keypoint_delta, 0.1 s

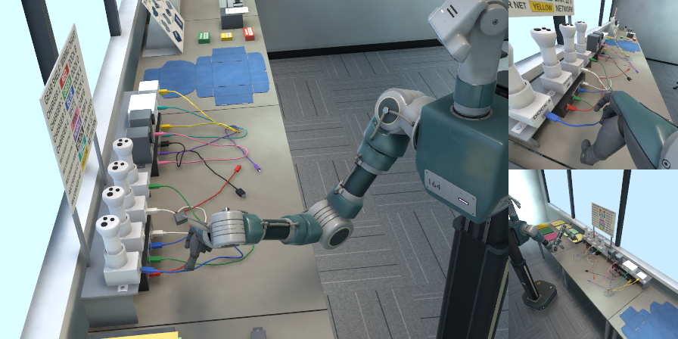R -214 1006 1096, -49 87 -3, -7 0 100, 40, tips 15 10 116, 15 86 120, 7 43 74, -10 40 66, -22 39 60. Base. Camera 1168, -3 57 82, 100 5 0

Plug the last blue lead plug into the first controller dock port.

R495502500499501514501501486t501512490i501489488m500500500r500500500l500500500 B500500500
